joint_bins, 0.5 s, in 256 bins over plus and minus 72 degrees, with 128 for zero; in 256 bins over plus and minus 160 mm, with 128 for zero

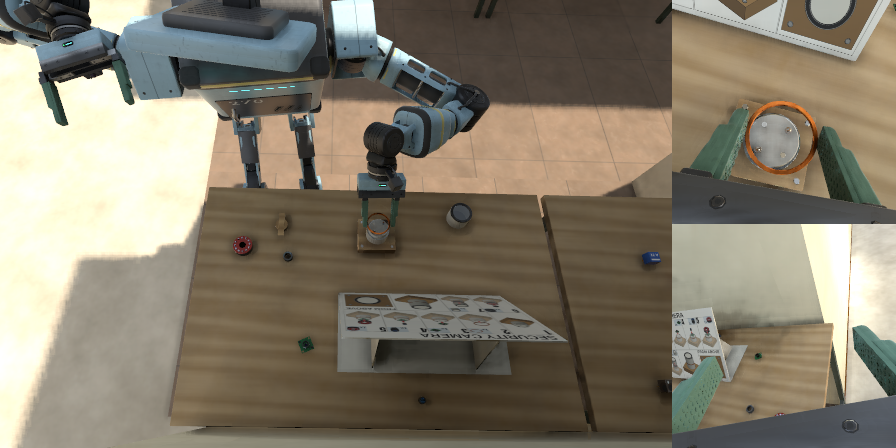R joints 48 112 42 134 -81 62 59, 381 -268 453, 92 22 -33, 19 -98 -10, 110. L joints 92 61 -54 133 -124 87 57, 508 259 113, 62 -6 -78, -10 -99 0, 59. Torso joints 380. Base. Camera 903 77 1016, -40 7 -91, 13 99 2

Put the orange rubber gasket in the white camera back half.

128 128 128 128 128 128 128 255 125 129 127 128 126 125 128 130 128 128 128 128
